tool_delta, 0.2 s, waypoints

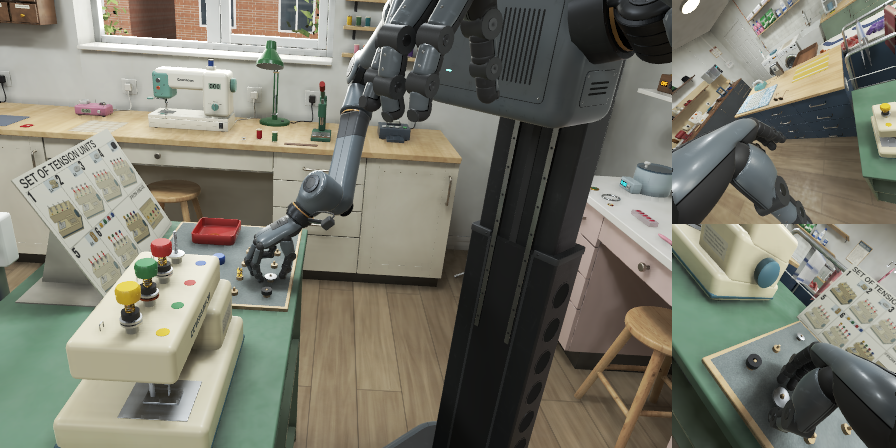R -112 569 1011, -3 100 -1, -96 -4 -28, 34, tips 16 21 123, 26 72 125, 6 72 124, -13 40 66. L 83 56 393, 0 100 0, 78 0 62, 96, tips 17 13 122, 29 -106 123, 6 -107 125, -18 -107 121. Camera 597, 2 40 92, 100 -6 0

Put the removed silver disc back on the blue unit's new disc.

R500500501500500500501t500500500i500500499r500501499 L500500500500500500500
